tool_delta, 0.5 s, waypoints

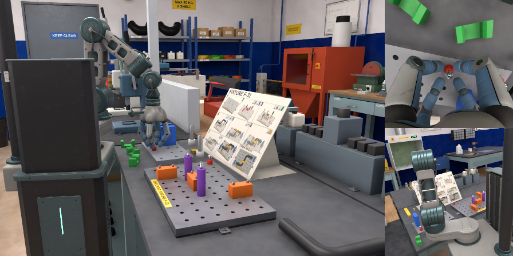R -163 348 1282, -1 100 0, 20 1 98, 32, tips 0 -25 157, 25 0 157, 0 25 158, -25 0 158. Base. Camera 401, 0 22 98, 100 1 0

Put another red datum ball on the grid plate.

R500500514500500500494t500506500i494500500m500494500r506500500 B500500500
